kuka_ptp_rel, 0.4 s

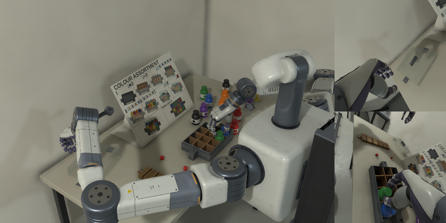R joints 66 71 -74 125 84 -51 -9, 442 -195 854, 2 1 -100, 50 87 2, 27, tips 15 24 125, 23 67 125, 6 65 125, -10 43 56, -22 41 51. L joints 88 65 -78 96 71 -69 32, 616 370 971, 0 0 -100, -100 0 0, 30, tips 15 -24 124, 21 -69 126, 4 -69 125, -12 -70 122, -28 -72 109. Torso joints 608. Base. Camera -392 857 1833, 62 -56 -55, -68 -73 -2

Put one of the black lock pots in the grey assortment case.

R: PTP_REL {A1 3.43, A2 -2.24, A3 2.70, A4 -4.91, A5 5.63, A6 -4.62, A7 -3.31}
R: GRIP(42.5)
R: SET_thumb({thumb_x -0.1, thumb_y -4.3, thumb_z -0.1})
R: SET_index({index_x 0.0, index_y 6.5, index_z 0.2})
R: SET_middle({middle_x 0.0, middle_y 8.5, middle_z 0.1})
R: SET_ring({ring_x 0.2, ring_y -4.0, ring_z 6.1})
R: SET_little({little_x -0.6, little_y -1.6, little_z 3.6})
L: PTP_REL {A1 -0.03, A2 -0.11, A3 -0.03, A4 -0.17, A5 0.00, A6 0.03, A7 -0.06}
